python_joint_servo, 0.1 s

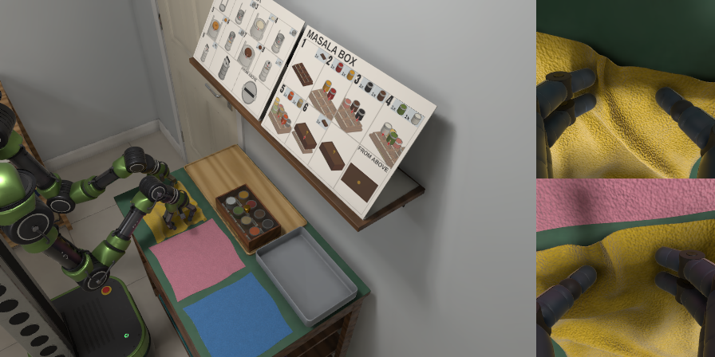R joints -15 6 119 -12 -87 -164, 514 -127 17, -1 0 -100, -100 7 1, 49, tips 0 -34 145, 12 33 147, -12 33 147. L joints -25 10 113 -17 -88 -157, 515 50 17, -2 0 -100, 100 4 -2, 50, tips 0 35 145, 12 -33 147, -12 -33 147. Torso joints 509. Base. Camera 228 -1177 1343, 38 58 -72, 84 -55 0
right.servo_j([-0.265, 0.097, 2.069, -0.213, -1.510, -2.865])
right.gripper.move(0.049)
right.move_thumb(0.000, -0.034, 0.145)
right.move_index(0.012, 0.033, 0.147)
right.move_middle(-0.012, 0.033, 0.147)
left.servo_j([-0.441, 0.168, 1.981, -0.297, -1.534, -2.742])
left.gripper.move(0.050)
left.move_thumb(0.000, 0.035, 0.145)
left.move_index(0.012, -0.033, 0.147)
left.move_middle(-0.012, -0.033, 0.147)
torso.move(0.509)
base.move(0.000, 0.000, 0.000)

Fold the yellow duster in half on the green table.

right.servo_j([-0.263, 0.098, 2.061, -0.209, -1.515, -2.865])
right.gripper.move(0.040)
right.move_thumb(0.000, -0.029, 0.145)
right.move_index(0.012, 0.028, 0.147)
right.move_middle(-0.012, 0.028, 0.147)
left.servo_j([-0.441, 0.169, 1.975, -0.295, -1.537, -2.741])
left.gripper.move(0.031)
left.move_thumb(0.000, 0.030, 0.145)
left.move_index(0.012, -0.028, 0.147)
left.move_middle(-0.012, -0.028, 0.147)
